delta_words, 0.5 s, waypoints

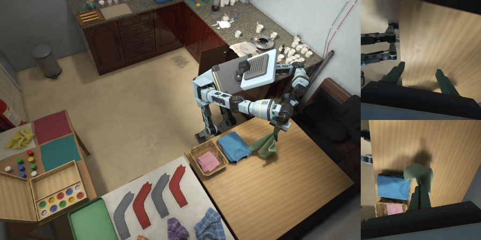R 650 1274 780, 5 100 -8, 79 -9 -61, 3. L 848 1453 1112, -30 94 -15, 45 0 -89, 79. Base. Camera 2361, 2 83 56, 100 -3 0

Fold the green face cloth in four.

R right 23 down 11 away 19 cw 17 tipright 3 close 2 L right 0
